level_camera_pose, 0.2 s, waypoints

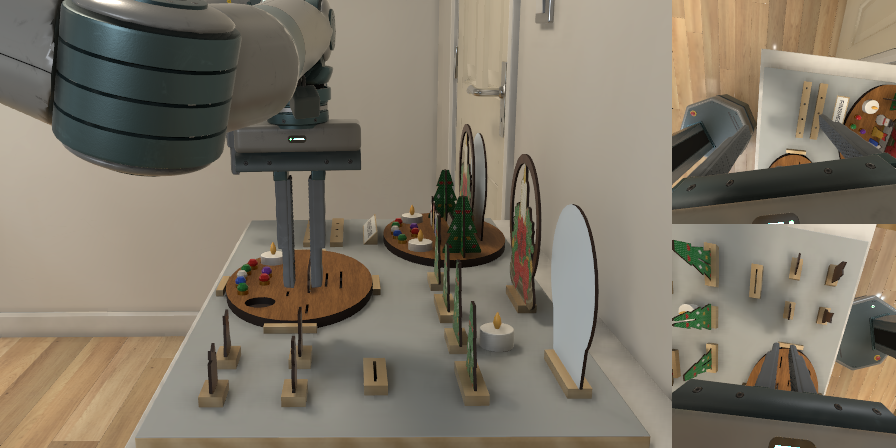R -40 256 795, 0 100 0, -100 0 1, 18. L -97 207 1226, 0 100 0, 97 0 24, 128. Camera 343, 0 24 97, 100 2 0
R490564449500600500400500501018 L476552557500600500597500524128

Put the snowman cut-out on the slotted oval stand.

R490564430500600500400500502018
